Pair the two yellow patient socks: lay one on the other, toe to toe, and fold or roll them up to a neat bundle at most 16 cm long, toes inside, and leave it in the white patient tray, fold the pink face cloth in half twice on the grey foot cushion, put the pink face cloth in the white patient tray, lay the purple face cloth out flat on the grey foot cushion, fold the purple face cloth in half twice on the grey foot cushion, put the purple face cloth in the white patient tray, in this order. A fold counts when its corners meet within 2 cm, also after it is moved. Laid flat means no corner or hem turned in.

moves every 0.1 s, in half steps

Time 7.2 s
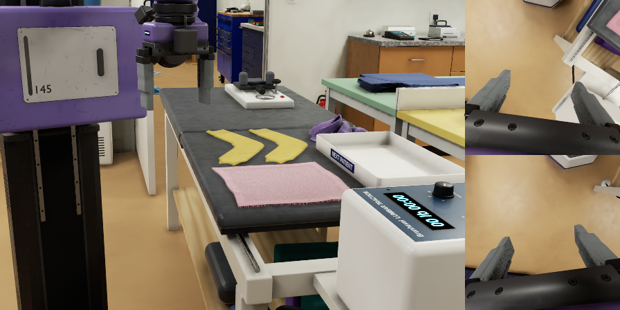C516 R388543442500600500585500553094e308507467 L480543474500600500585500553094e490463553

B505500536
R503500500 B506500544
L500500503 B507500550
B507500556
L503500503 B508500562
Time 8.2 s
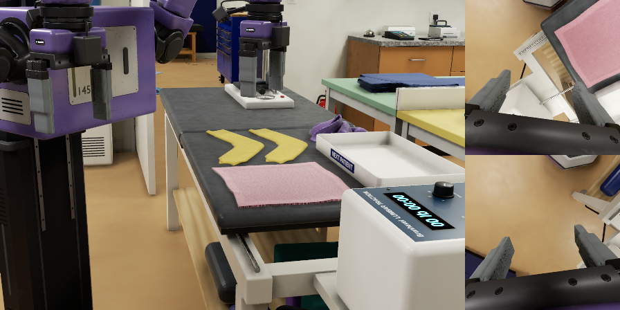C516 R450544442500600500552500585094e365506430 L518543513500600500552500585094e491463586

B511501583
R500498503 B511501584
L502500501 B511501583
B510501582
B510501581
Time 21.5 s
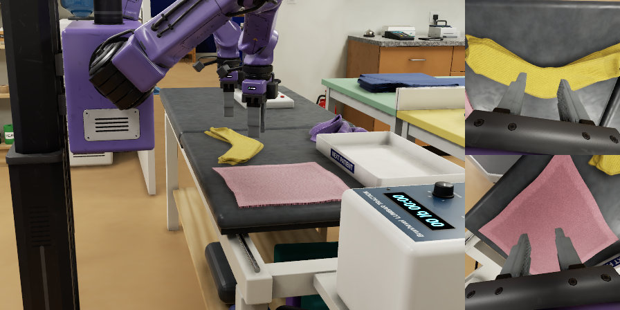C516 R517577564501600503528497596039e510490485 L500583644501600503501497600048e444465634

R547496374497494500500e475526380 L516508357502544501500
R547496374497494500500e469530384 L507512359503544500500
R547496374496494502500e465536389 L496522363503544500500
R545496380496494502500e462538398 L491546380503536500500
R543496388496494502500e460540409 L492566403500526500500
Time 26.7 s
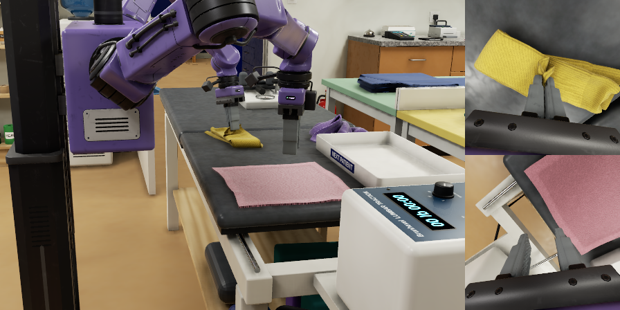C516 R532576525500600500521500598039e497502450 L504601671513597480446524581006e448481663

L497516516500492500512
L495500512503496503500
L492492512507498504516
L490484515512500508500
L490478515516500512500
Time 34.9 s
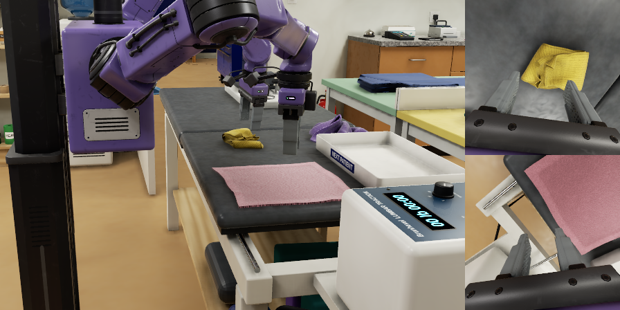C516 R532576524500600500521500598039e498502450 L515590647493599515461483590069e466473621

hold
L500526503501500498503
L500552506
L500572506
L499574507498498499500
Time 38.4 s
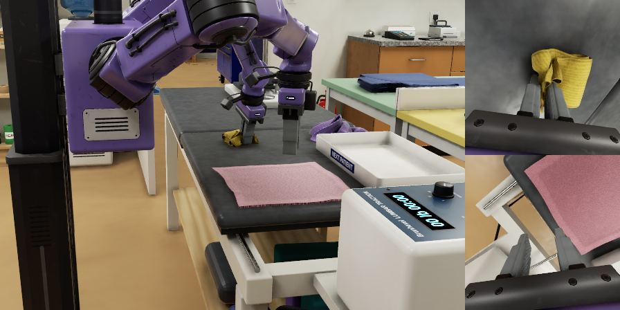C516 R532576524500600500521500598039e498502450 L512605655489595528461470587013e478483615

L496472510
L494440519
L499404523500502500500
L510386519500508500500
L530382511504526498500
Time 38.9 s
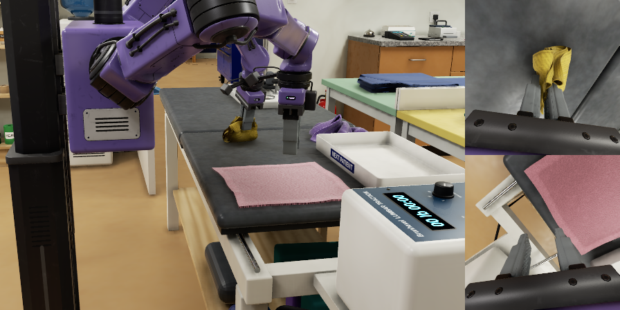C516 R532576525500600500521500598039e498502450 L512592658489596528462470588012e470476617

L552392501507544498500
L577414491510558498500e465478501
L598438485511564496500
L614464480511568496500
L625482477511568494500
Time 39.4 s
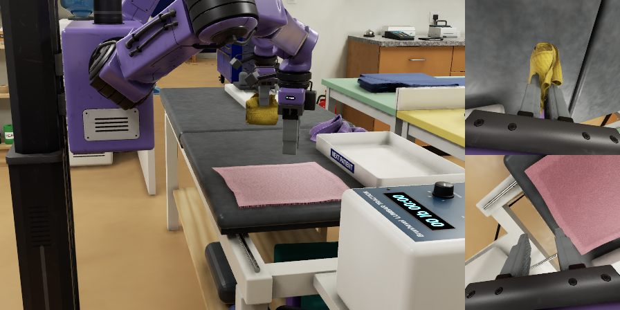C516 R532576524500600500521500598039e498502450 L528575657503594535496466594012e464472617

L627494474511568494500
L629498472511568494500
L627500471511568494500
L628500469511568494500
L627500471509568492500
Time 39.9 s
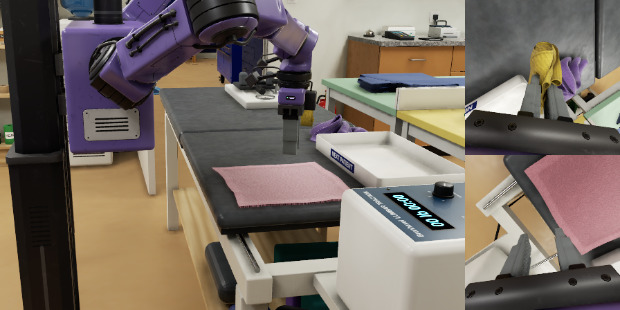C516 R532576524500600500521500598039e498502450 L551575652521591536534459584012e472478621

L628500469509570492500
L627500468509570492500
L627502468511568494500
L625502467511568494500
L625506467511568494500
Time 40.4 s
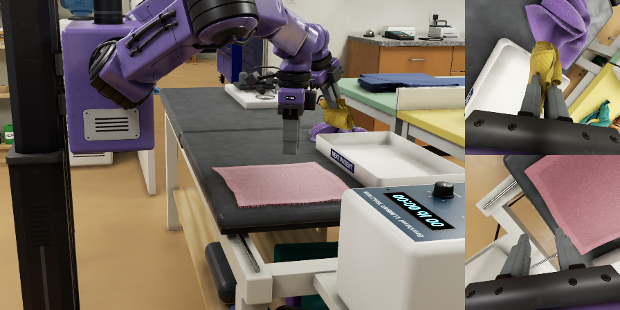C516 R532576524500600500521500598039e497502450 L580575644541587526570452552012e482489629

L620520470509568492500
L610542472508566494500
L591570479507548495500
L566592486504530498500
L522596487499514507500
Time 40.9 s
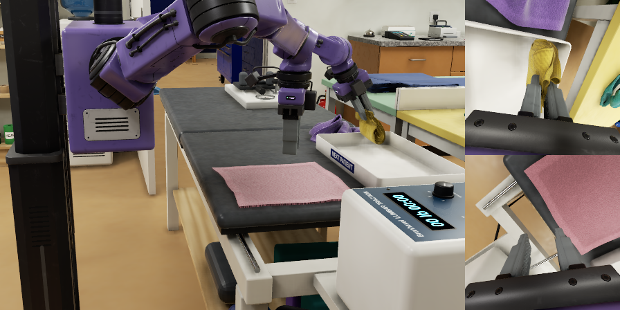C516 R532576525500600500521500598039e497502450 L601584639551585512583448519012e493511635

L482588487497506519500
L452572487495502527500
L442562487493500532500
L450552490493500529500
L464544492494500522500
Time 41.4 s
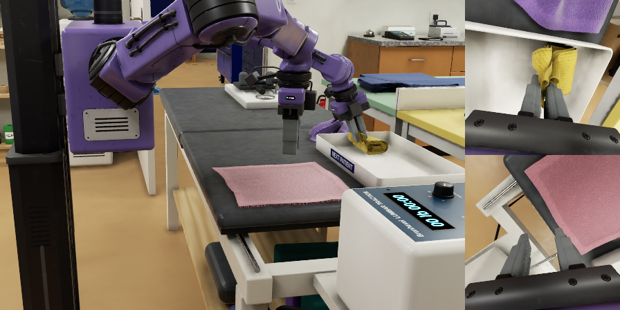C516 R532576525500600500521500598039e498502450 L595598637538592508590461519012e495520635

L480530496497500513500
L491516498499500507510
L494504498500500503504
L494498498500500503504
L493490499
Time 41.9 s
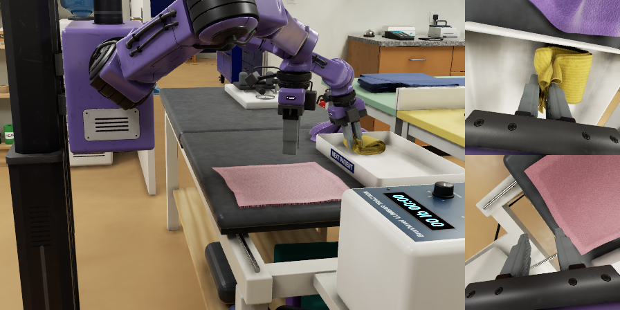C516 R532576524500600500521500598039e498502450 L592602636531595507593468519016e496522635

L492486501500500500520
L493478499
L493470499
L494466498
L496466499
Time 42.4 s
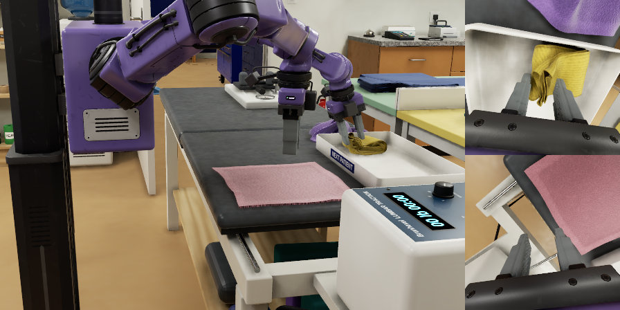C516 R532576524500600500521500598039e498502450 L590598636531595507593468519036e494517636

L497474500
hold
hold
hold
hold
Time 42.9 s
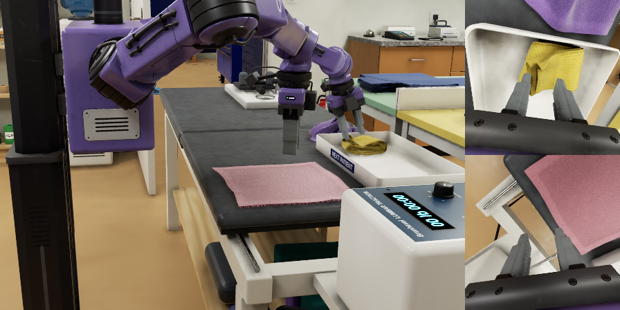C516 R532576524500600500521500598039e498502450 L590595636531595507593468519036e494515636

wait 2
R502500501500496500500 L498496499
R513504506500476500500 L498472496
R525506511500454500500 L491444489500498500500
R533508513498432499500e526516515 L477432469497486503500
R533510513498420499500e529522515 L455440445495472503500e475426483
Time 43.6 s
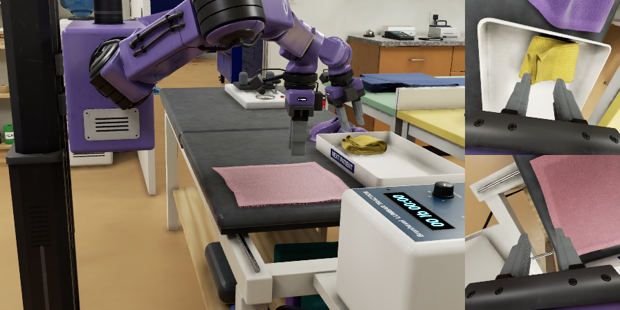C516 R536577526500600500495500600039e500503452 L588587633530595507592469523036e492509636

R533510513500414500500e528524514 L439462425493460505500
R532510515500414500500e526524515 L428482412492454506500
R532510515500412500500e525524514 L423496408492450506500
R534510516500412500500e523524513 L422502407491450508500
R535508515500412500500e524522516 L422504407491450508500
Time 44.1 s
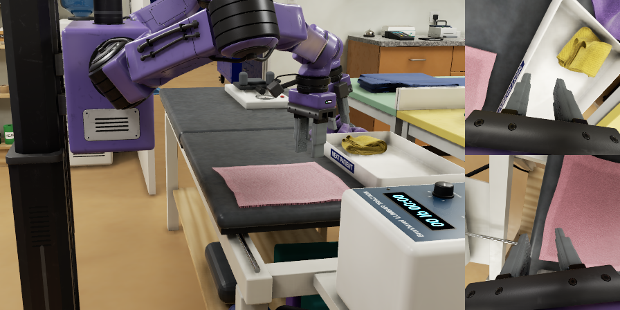C516 R542579529499600500443500582039e506508455 L575583617525596510582473550036e487495627

R533508513500412500500e522522517 L422504407491450508500
R533508513501412498500e521522516 L423504406492450506500
R532510515501412498500e521524516 L422504404492450506500
R532510515501412498500e521524516 L422504404492450506500e473472439
R532510515500412500500e521526519 L422504404491450508500e479480457
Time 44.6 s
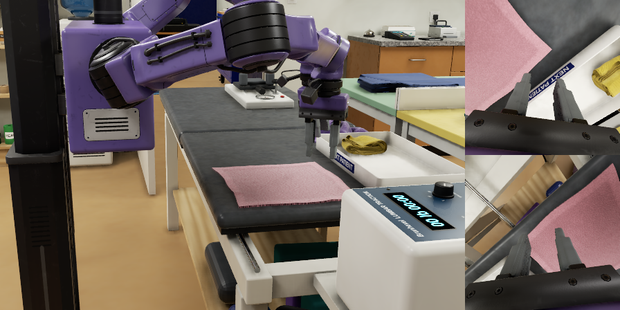C516 R550581532500600500404500526039e510512459 L558584596516598512558481579036e481487613

R534510516500412500500e521526519 L422506404491450508500e483486471
R534508516498412499500e520526520 L422504404491450508500e488490484
R532508515498412499500 L422504404492450506500e494494492
R533508513500412500500 L423502403492450506500e494494492
R533510513500412500500 L423502403492450506500e497498492
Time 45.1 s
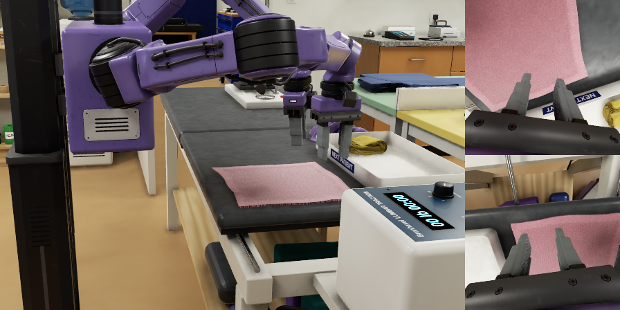C516 R556582535500600499404500471039e515517463 L543585578509599511530487595036e478484609

R534510516501412498497 L424504404490450505500e499500492
R532510515501412498497 L423504403489450506500e501504490
R532508515501416498500 L428504410492454506500e507508495
R522506511501440498500 L448502432493466505500e523520520
R512504505501466498500 Le539534550
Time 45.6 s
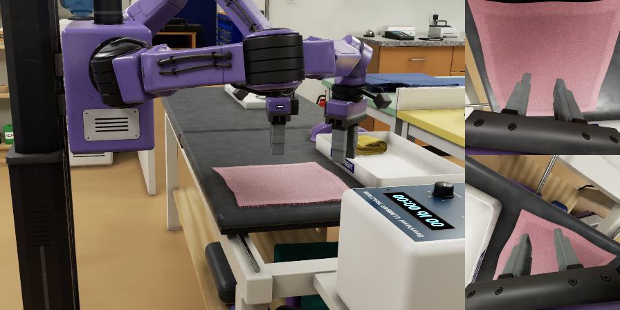C516 R563584538500600500439500421036e518523467 L528585559502600507497493600036e479485607

L489500488e548550572
Le552562577
L500500500e549572575
Le547582571
Le542590564
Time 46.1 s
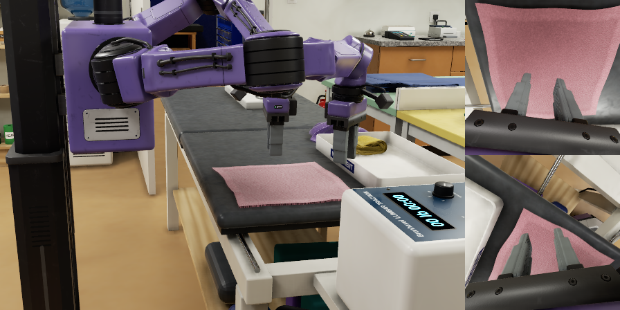C516 R563584538501600501442501419036e518523467 L527585558501600506495494600036e489497622

Le539596556
L502500501e533600548
R502500501500496500500 L498500496500498500500e528600535
R512504505500472500500 L478500470497484500500e520570504
R520506510502446501500 L454502441495470503500e513530474
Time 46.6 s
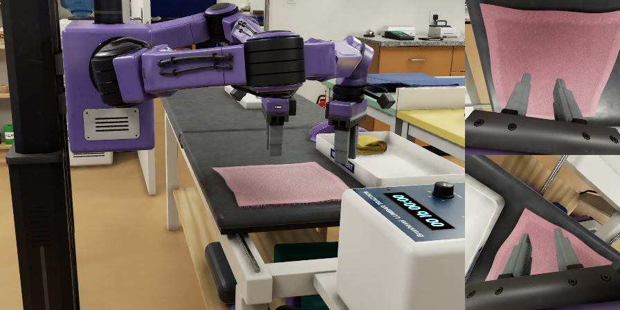C516 R564585538501600501445501417036e518524467 L526585557501600505493495600036e495517631

R528510514503424500500 L435502416495470503500e507500447
R528514514503416500500 L427504407497478503500e504490432
R528518514501412498500 L432516405499488502500e504498426
R526524513501414498500 L439532409e504510423
R523542513501430498500 L455552423e507538432
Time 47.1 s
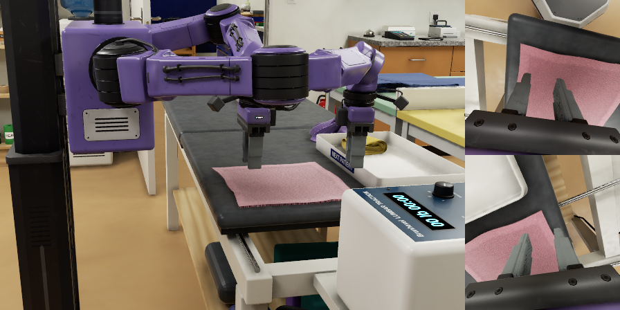C516 R569588541500600502499502400036e521529472 L513588539499600504478496597036e497517617

R518560513503448500500 L472564438e506550444
R509568511501470498500 L486564456
R499564507 L495554472
R495544503 L498536485
hold
